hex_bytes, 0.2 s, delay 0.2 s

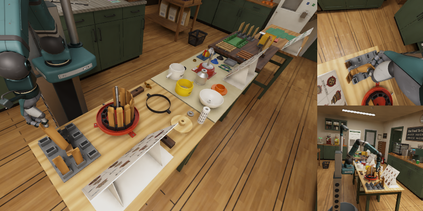R -336 525 360, 58 80 -15, -77 60 19, 3, tips 19 59 114, 23 76 101, 5 78 107. Base. Camera 1585, 10 71 70, 99 -13 0

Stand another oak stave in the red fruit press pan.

6BD77D8637FE512430FFF800800800800800800800800800800800800
